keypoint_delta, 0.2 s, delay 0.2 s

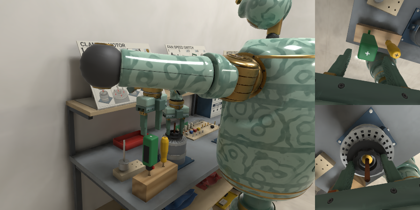R 100 397 972, 1 100 -2, 94 0 33, 54. L -7 294 736, 1 100 -1, 63 0 78, 64. Base. Camera 548, 1 27 96, 100 -5 0

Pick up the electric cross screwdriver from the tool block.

R501499502547500467451501539 L500500501500500500501500500 B500500500
